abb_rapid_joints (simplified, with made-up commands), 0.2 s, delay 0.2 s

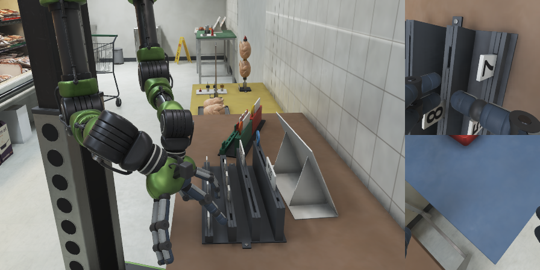R joints 47 1 104 49 -88 63, 493 -503 213, 51 -27 -81, -46 -89 0, 126, tips 0 -75 146, 12 74 147, -12 74 147. L joints -57 18 69 7 -83 73, 418 -193 89, 56 8 -82, -78 -28 -56, 12, tips 0 -11 133, 12 -41 147, -12 -41 147. Torso joints 838. Base. Camera 666 -1011 622, -27 89 -37, 96 28 -2
T_ROB_R: MoveAbsJ [47.0,1.3,104.2,48.8,-88.1,63.5], v10, fine, tool0;
T_ROB_R: g_MoveTo 126.1;
T_ROB_R: Set_thumb [0.0,-74.8,145.6];
T_ROB_R: Set_index [11.5,73.6,146.7];
T_ROB_R: Set_middle [-11.5,73.6,146.7];
T_ROB_L: MoveAbsJ [-57.1,17.6,69.3,7.0,-83.2,72.6], v10, fine, tool0;
T_ROB_L: g_MoveTo 12.3;
T_ROB_L: Set_thumb [0.0,-11.5,133.1];
T_ROB_L: Set_index [11.5,-40.9,146.7];
T_ROB_L: Set_middle [-11.5,-40.9,146.7];
Set_torso [838.4];
Set_base [0.0,0.0,0.0];

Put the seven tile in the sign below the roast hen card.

T_ROB_R: MoveAbsJ [46.9,1.2,104.4,48.8,-88.1,63.5], v10, fine, tool0;
T_ROB_L: MoveAbsJ [-58.6,22.2,60.7,7.5,-78.7,73.8], v200, fine, tool0;
T_ROB_L: g_MoveTo 12.9;
T_ROB_L: Set_thumb [0.0,-11.4,133.0];
T_ROB_L: Set_index [11.5,-41.7,146.9];
T_ROB_L: Set_middle [-11.5,-41.7,146.9];
Set_base [-0.1,-0.1,0.0];
